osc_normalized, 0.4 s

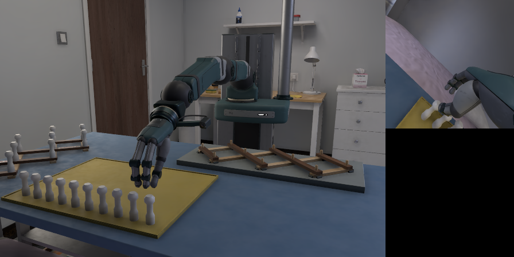R 934 -36 879, 37 -2 -93, 93 -6 37, 33, tips 15 23 124, 24 71 125, 6 71 125. Base. Camera 1501 242 1127, -93 -30 -22, -31 95 -1

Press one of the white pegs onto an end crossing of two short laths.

[0.001, 0.001, -0.101, 0.000, 0.000, 0.000, 0.32, 0.000, 0.000, 0.000, 0.000, 0.000, 0.000, 0.000, 0.000, 0.000, 0.000, 0.000, 0.000]
